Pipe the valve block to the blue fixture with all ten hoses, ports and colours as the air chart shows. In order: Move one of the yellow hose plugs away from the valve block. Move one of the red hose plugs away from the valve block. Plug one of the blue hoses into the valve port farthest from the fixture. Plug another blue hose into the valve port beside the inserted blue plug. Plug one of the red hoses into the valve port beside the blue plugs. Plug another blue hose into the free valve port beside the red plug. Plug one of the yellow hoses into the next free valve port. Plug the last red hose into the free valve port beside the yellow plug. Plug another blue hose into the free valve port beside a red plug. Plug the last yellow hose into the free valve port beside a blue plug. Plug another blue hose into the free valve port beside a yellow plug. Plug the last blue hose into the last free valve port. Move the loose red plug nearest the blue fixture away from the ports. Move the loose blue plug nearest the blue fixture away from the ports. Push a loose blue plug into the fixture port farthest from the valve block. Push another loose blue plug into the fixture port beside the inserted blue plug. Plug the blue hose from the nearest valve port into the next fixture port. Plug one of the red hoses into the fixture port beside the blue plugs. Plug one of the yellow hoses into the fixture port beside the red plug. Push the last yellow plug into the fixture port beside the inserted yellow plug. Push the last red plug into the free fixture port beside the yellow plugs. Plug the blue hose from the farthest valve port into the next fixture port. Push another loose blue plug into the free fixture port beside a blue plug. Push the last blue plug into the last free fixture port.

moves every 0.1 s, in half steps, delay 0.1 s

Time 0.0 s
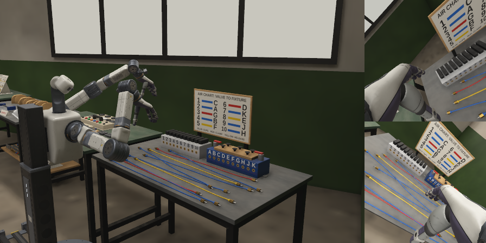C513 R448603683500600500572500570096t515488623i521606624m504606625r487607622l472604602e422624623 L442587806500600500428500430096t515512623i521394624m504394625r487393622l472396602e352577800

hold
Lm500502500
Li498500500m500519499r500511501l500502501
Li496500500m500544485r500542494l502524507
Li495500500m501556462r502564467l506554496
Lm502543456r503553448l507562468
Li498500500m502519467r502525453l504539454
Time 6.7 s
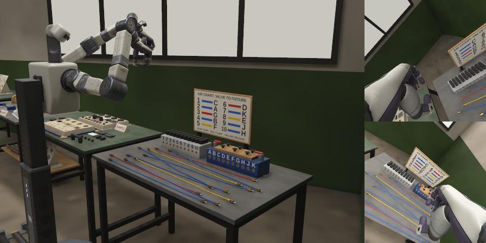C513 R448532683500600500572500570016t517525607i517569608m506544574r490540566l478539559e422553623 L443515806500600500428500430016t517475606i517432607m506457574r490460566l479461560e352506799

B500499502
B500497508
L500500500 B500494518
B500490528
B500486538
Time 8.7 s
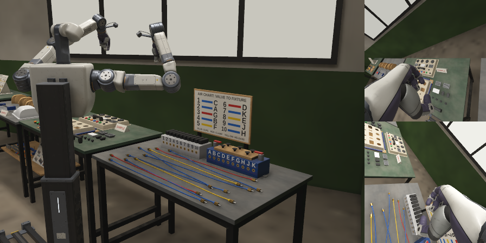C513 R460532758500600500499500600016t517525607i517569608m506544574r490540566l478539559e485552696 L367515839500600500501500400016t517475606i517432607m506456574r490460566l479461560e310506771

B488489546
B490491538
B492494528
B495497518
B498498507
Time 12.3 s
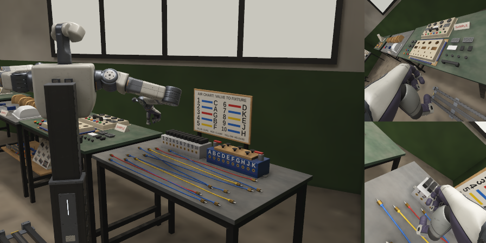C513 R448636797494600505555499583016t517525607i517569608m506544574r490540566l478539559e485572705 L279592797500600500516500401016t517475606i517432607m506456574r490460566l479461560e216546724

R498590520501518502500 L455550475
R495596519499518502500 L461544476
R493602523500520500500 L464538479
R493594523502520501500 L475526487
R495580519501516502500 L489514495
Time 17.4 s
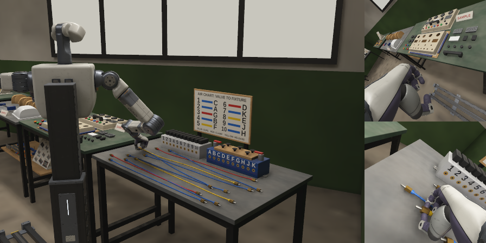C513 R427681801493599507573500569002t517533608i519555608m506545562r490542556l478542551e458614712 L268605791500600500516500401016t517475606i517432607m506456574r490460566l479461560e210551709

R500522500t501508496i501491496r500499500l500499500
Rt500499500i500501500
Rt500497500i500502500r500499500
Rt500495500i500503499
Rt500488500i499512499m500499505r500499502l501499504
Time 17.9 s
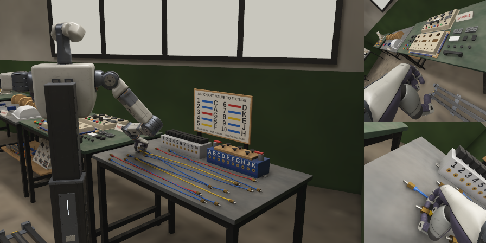C513 R427685801493599507573500569005t517531608i518558609m506545562r490542556l478541551e456616712 L268605791500600500516500401016t517475606i517432607m506456574r490460566l479461560e210551709

Rt500488500i498513498m500499506r500499506l501499503
Rt500489500i499509499m500501507r500499505l500500505
Rt500494499i499502500m500500506l500499504
Rm500500505r500500502l500499504
Rt500500499i500498501m500499504r500500502l501499503
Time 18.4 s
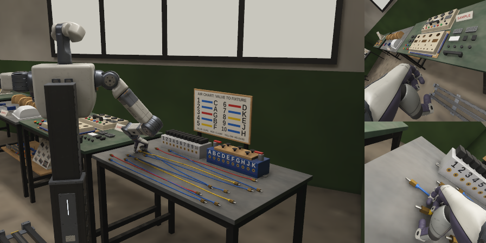C513 R427685801493600507573500569024t517518607i517570607m506544571r490540562l478540557e456616712 L268605791500600500516500401016t517475606i517432607m506456574r490460566l479461560e210551709

Rt500504499i500499500r500500502
Rt502505499r500500502
Rt500506500r500500502l500500501
R500498500r500500502
R500480500t499503501
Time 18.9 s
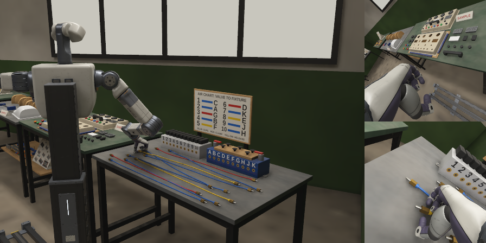C513 R427685801493600507573500569018t518523606i517569608m506543574r490540565l479539559e456616712 L268605791500600500516500401016t517475606i517432607m506456574r490460566l479461560e210551709

R502460501
R512446503
R526446505500502500500
R556460514500504500500e538464505
R588476521500504500500e545456504
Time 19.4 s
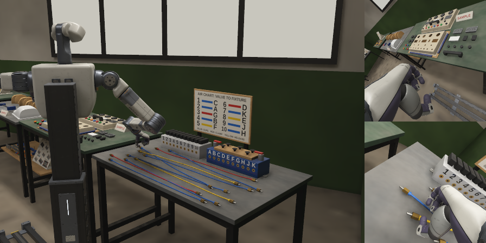C513 R431674801493599508573500568016t517525607i517569608m506543574r490540566l478539560e461612712 L267605791500600500516500401016t517475606i517432607m506456574r490460566l479461560e210551709

R601486525500506500500e541454501
R597492523499506502500
R585492522500504500500
R566492517500504500500
R537494508
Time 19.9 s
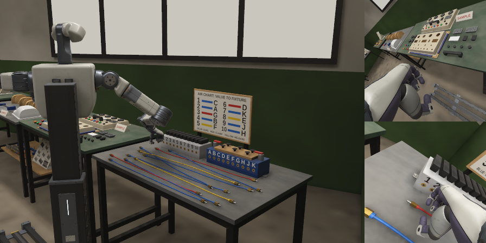C513 R455671807493599508576500565016t517525607i517569608m506544574r490540566l478539560e470602713 L268605791500600500516500401016t517475606i517432607m506456574r490460566l479461560e210551709

R514498502
hold
R500500500
R500500500500502500500t501504500i501495500
R499500504500512500500
R498498506501526498500
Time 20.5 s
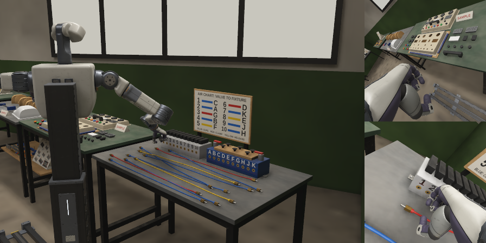C513 R458670808493599508578500563013t517527607i517567608m506544574r490540566l478539560e471600713 L268605791500600500516500401016t517475606i517432607m506456574r490460566l479461560e210551709

R497496510501540498500t500502500i500495500
R497496512502548501500t500502500i500495500
R498496514502554501500t500502500i500495500e454540539
R500494515501558498500t500503500i501495500e451536547
R500494515501558498500t500503500i501495500
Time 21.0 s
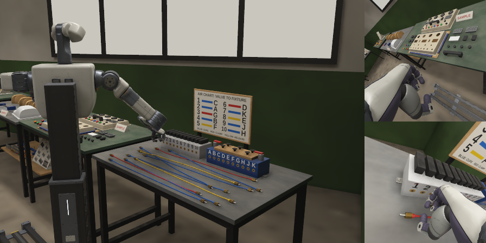C513 R458669811497599511597500526006t518531607i518560608m506543574r490540566l478539560e462609719 L268605791500600500516500401016t517475606i517432607m506456574r490460566l479461560e210551710

R496496513500558500500t500504500i501495500
R496496513500558500500t500504500i500495500
R498494516500560500500t500504500i500495500
R499494516501560498500
R498496516501558498500t500503500
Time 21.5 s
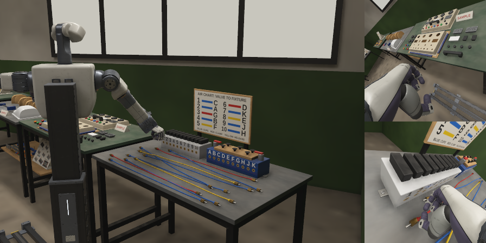C513 R458668815503599512596500472000t518536607i519552608m506543574r490540566l478539560e447617733 L268605791500600500516500401016t517475606i517432607m506456574r490460566l479461560e210552710

R498498514500558500500t500503500
R500504515500556500500t500504500
R505526518500544500500t500505499
R509552519500530500500t500506496i501494496l501500499
R509560513501516498500t501503497i501496497m500500497r500500497l501500497
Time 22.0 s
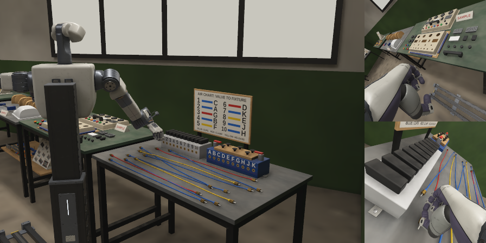C513 R459671819508599509573500431000t517540607i519552609m506543574r490540566l478539560e433615749 L267605791500600500516500401016t517475606i517432607m506456574r490460566l479461560e210552710

R507558506t501501498i501497498
R502548501m500500497r500500497
R497536495t500502499m500500497r500500497l500500498
R485524485t500502499i500498499r500501498l500501498
R472514473e507524467
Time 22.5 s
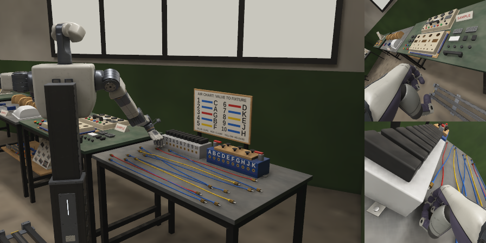C513 R459684820510599509569500428000t518539606i520551607m506544570r490540562l479539556e427613756 L268605791500600500516500401016t517475606i517432607m506456574r490460566l479461560e210552710

R466506465m500500499e510528457
R465502463
R462500464
R466498467t500501499i500499499
R477478479499498502500t500498500i500503500m500500501r499500501l500500501
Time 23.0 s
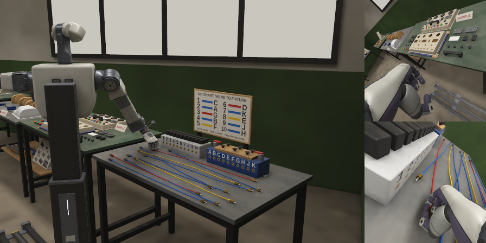C513 R450685811510599509569500428000t518539606i519551607m506544568r491541561l479540555e428620746 L268605791500600500516500401016t517475606i517432607m506456574r490460566l479461560e210551709

R491456493499494502500t500491501i499511501m500500502r500500502l500500502
R500446500500482500500t500487501i498517500r499501503
R502450499498466499500t500487502i498515500m500500502r500501503l500500502
R503460497498454499500m500500504r500500502l500500502
R504472493498446499500t499497499m500500504
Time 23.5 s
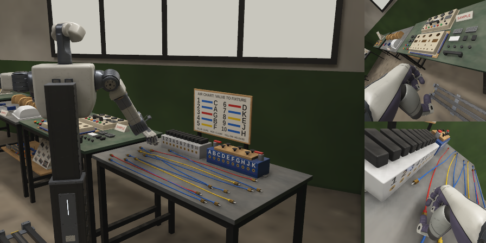C513 R448673809508599510581500442014t517526607i517568608m506544571r490542564l478540557e433622738 L268605791500600500516500401016t517475606i517432607m506456574r490460566l479461560e210551709

R503484490499444502500r500499501
R505490489499444502500t500501499i500499500r500499501l500499501e562486451
R505496489498444499500e561480453
R508498488498442499500e559474452
R506500487499444502500e559470452
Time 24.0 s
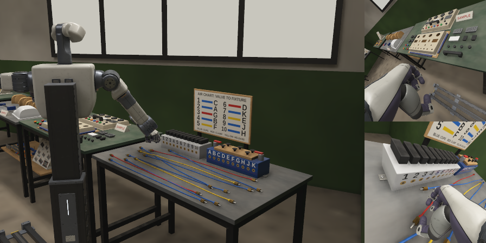C513 R449670806502599511600499491015t517525607i517568608m506544574r490540566l478539559e448619726 L268605791500600500516500401016t517475606i517432607m506456574r490460566l479461560e210552709

R506500487499444502500l501500500
R506500487500442500500
R506500487500444500500
R505500489499448502500
R505500489499450502500
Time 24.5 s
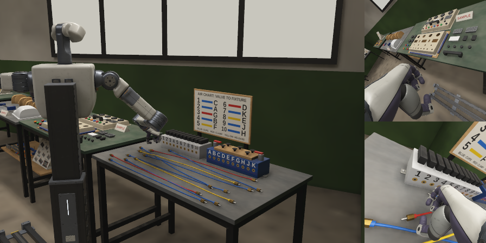C513 R450670803496599510591499542015t517526607i517568608m506544574r490540566l479539559e463609714 L268605791500600500516500401016t517475606i517432607m506456574r490460566l479461560e210552709

R505500491500458500500e542450483
R504500493500468500500
R503500497499484502500
R500500500500494500500
hold
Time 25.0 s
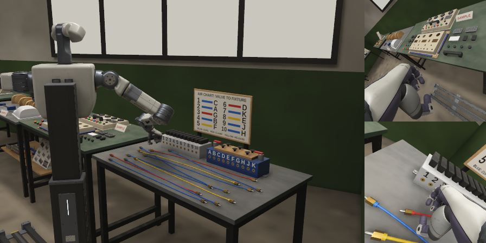C513 R451670801493599508575500566015t517526607i517568608m506544574r490540566l479539559e473599710 L268605791500600500516500401016t517475606i517432607m506456574r490460566l479461560e210552709

hold
R495514505499488502500
R490528512499474502500
R487536517500466500500
R484538518502462501500
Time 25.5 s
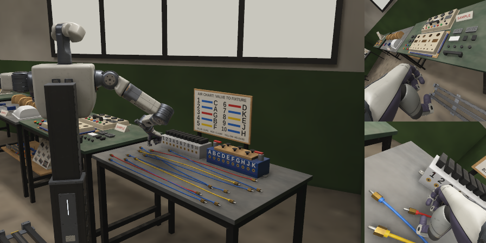C513 R449674803492599506566500575015t517526607i517568608m506544574r490540566l479539559e473599710 L268605791500600500516500401016t517475606i517432607m506456574r490460566l479461560e210552709

R488540513502470501500
R491540508500480500500
R495536505500490500500
R498532501t500505500i500495500
R500520500
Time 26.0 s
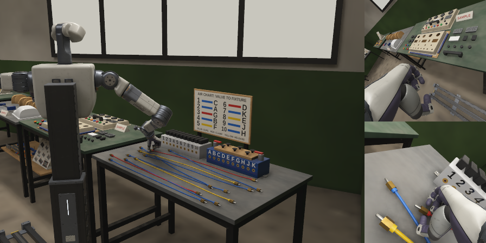C513 R447684805491599505550500587015t517526607i517568608m506544574r490540566l479539559e470601712 L268605791500600500516500401016t517475606i517432607m506456574r490460566l479461560e210552709

Rt500504500
Rt500500499i500495500
Ri501495500
Rt500499500i501495500
Ri500495500
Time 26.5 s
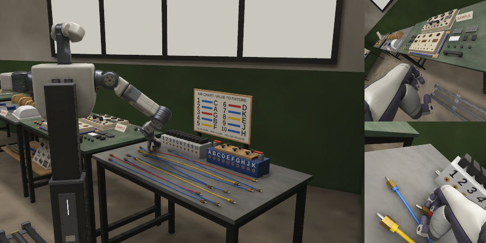C513 R446685805491599505550500587011t517526606i518560608m507544574r490540566l479539559e470602712 L267605791500600500516500401016t517475606i517432607m506456574r490460566l479461560e210552709

Ri500495500
Ri500495500
Ri501495500
Rt501506498i501495497
Rt502518493i503486490m500500497r500500498l500500498
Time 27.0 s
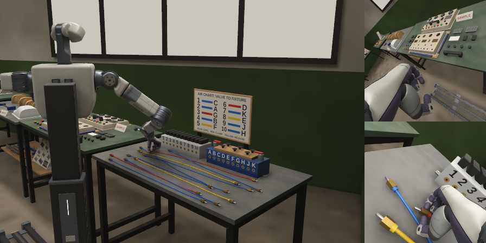C513 R447685805491599505550500587008t517526607i519554608m507544574r490540566l479539559e470602712 L267605791500600500516500401016t517475606i517432607m506456574r490460566l479461560e210552709

Rt503528486i505478482r500500497
Rt504529483i506476480m500500497l501500497
Rm500500497r500500497
Rt504527482m500500497r500500497l501501498
Ri506475481m500500497l500500498
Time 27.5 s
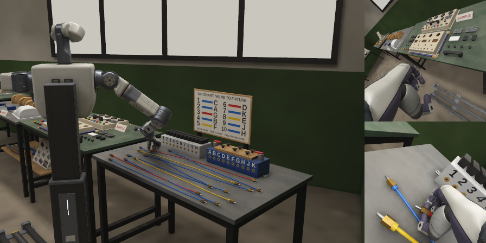C513 R446685805491599505550500587002t518532607i519554607m507544570r490540562l479539556e470602712 L267605790500600500516500401016t517475606i517432607m506456574r490460566l479461560e210552709

Rt503527481i506474480m500500497r500500497l500500498
hold
R502506501m500500497r500501497l500501498
R502490501
R500474500t504527480i507472478m500500497l500501498
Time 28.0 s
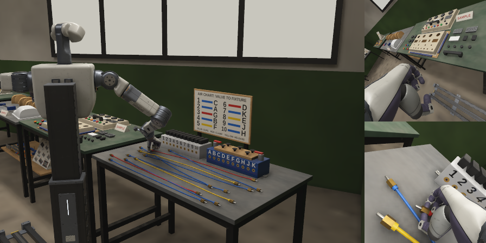C513 R446685805491599505550500587001t518533607i519555608m507544566r490540558l479540553e470602712 L267605791500600500516500401016t517475606i517432607m506456574r490460566l479461560e210552709

R492460491e519472497
R480460476m500501498r499501499l500501499e521472491
R457474454e510486478
R441494437e499504466
R436502434t504527479r500501499l500501499
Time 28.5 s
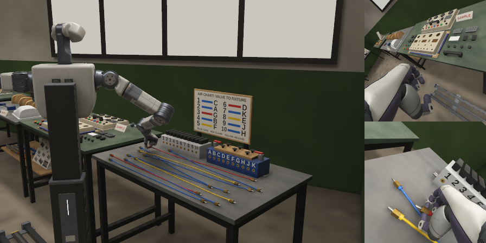C513 R440677798491599505550500587002t518533608i519555608m507545563r490542557l478541552e473597710 L268605791500600500516500401016t517475606i517432607m506456574r490460566l479461560e210552709

R442506440
R460518457
R476530474
R491536489
R499534498t503522485i505477485r500501500
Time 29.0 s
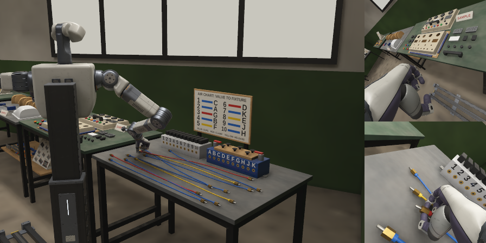C513 R429682787491599505550500587002t518533608i519555608m507545563r490542556l478542551e470602702 L268605791500600500516500401016t517475606i517432607m506456574r490460566l479461560e210551709

R499520502t501508496i502491496r500501500
Rt500499500i500501500r500499500
R500504500t500497500i499502499r500499500
Rt500495500i498503499
Rt499488500i498512498m500499505r500499504l500498503
